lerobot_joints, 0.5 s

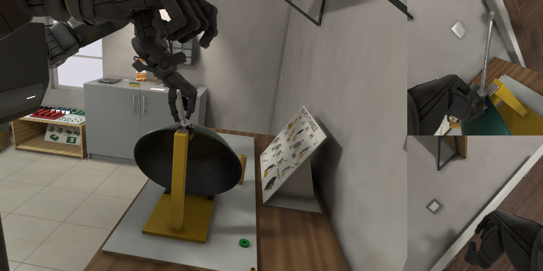R joints 73 60 -42 114 40 -69 45, 601 -282 508, 64 0 -77, 77 0 64, 10, tips 14 23 90, 14 56 92, 5 36 62, -9 34 55, -18 33 50. L joints 128 36 -125 119 72 -56 83, 509 99 318, 0 0 -100, -99 11 0, 2, tips 13 -28 105, 13 -50 106, 5 -36 57, -8 -34 52, -18 -34 47. Torso joints 788. Base. Camera 661 -631 538, -12 94 -33, 99 15 8
{"right_j1.pos": 72.9, "right_j2.pos": 59.5, "right_j3.pos": -41.6, "right_j4.pos": 113.6, "right_j5.pos": 39.9, "right_j6.pos": -68.5, "right_j7.pos": 44.7, "right_grip.pos": 13, "right_thumb_x.pos": 14.2, "right_thumb_y.pos": 23.4, "right_thumb_z.pos": 90.2, "right_index_x.pos": 14.3, "right_index_y.pos": 56.1, "right_index_z.pos": 92.1, "right_middle_x.pos": 5.2, "right_middle_y.pos": 36.2, "right_middle_z.pos": 61.8, "right_ring_x.pos": -8.6, "right_ring_y.pos": 34.0, "right_ring_z.pos": 55.4, "right_little_x.pos": -17.7, "right_little_y.pos": 32.5, "right_little_z.pos": 50.0, "left_j1.pos": 128.0, "left_j2.pos": 35.5, "left_j3.pos": -125.1, "left_j4.pos": 118.8, "left_j5.pos": 72.5, "left_j6.pos": -55.9, "left_j7.pos": 82.6, "left_grip.pos": 3, "left_thumb_x.pos": 12.7, "left_thumb_y.pos": -28.2, "left_thumb_z.pos": 104.6, "left_index_x.pos": 13.4, "left_index_y.pos": -49.9, "left_index_z.pos": 105.7, "left_middle_x.pos": 5.4, "left_middle_y.pos": -36.4, "left_middle_z.pos": 57.4, "left_ring_x.pos": -8.0, "left_ring_y.pos": -34.4, "left_ring_z.pos": 51.9, "left_little_x.pos": -18.3, "left_little_y.pos": -33.9, "left_little_z.pos": 46.7, "t1.pos": 787.5, "forward.pos": 0.0, "left.pos": 0.0, "turn_left.pos": 0.0}

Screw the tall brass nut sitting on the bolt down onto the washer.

{"right_j1.pos": 73.0, "right_j2.pos": 59.6, "right_j3.pos": -41.6, "right_j4.pos": 113.6, "right_j5.pos": 40.0, "right_j6.pos": -68.6, "right_j7.pos": 44.7, "right_grip.pos": 12, "right_thumb_x.pos": 14.3, "right_thumb_y.pos": 23.5, "right_thumb_z.pos": 90.2, "right_index_x.pos": 14.2, "right_index_y.pos": 56.0, "right_index_z.pos": 92.1, "right_middle_x.pos": 5.2, "right_middle_y.pos": 36.1, "right_middle_z.pos": 61.2, "right_ring_x.pos": -8.7, "right_ring_y.pos": 34.1, "right_ring_z.pos": 54.9, "right_little_x.pos": -18.1, "right_little_y.pos": 32.7, "right_little_z.pos": 49.3, "left_j1.pos": 131.5, "left_j2.pos": 16.0, "left_j3.pos": -129.2, "left_j4.pos": 108.6, "left_j5.pos": 90.3, "left_j6.pos": -77.0, "left_j7.pos": 125.1, "left_grip.pos": 6, "left_thumb_x.pos": 12.7, "left_thumb_y.pos": -26.7, "left_thumb_z.pos": 104.6, "left_index_x.pos": 13.4, "left_index_y.pos": -51.5, "left_index_z.pos": 105.8, "left_middle_x.pos": 5.4, "left_middle_y.pos": -35.4, "left_middle_z.pos": 60.4, "left_ring_x.pos": -8.0, "left_ring_y.pos": -34.4, "left_ring_z.pos": 54.0, "left_little_x.pos": -18.3, "left_little_y.pos": -33.9, "left_little_z.pos": 47.7, "t1.pos": 787.1, "forward.pos": 0.0, "left.pos": 0.0, "turn_left.pos": 0.0}
